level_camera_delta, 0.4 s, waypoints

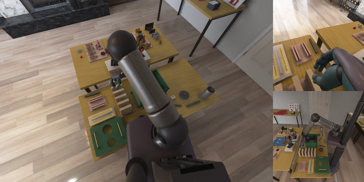R -157 771 447, -10 92 -38, -91 7 42, 12, tips 16 35 123, 23 62 124, 6 62 124, -10 40 64, -21 39 58. Base. Camera 980, 0 88 47, 100 0 0

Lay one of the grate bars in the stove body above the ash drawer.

R342568517524550482509t500494501i501503501m500503501r500500501l501500500 B500500500
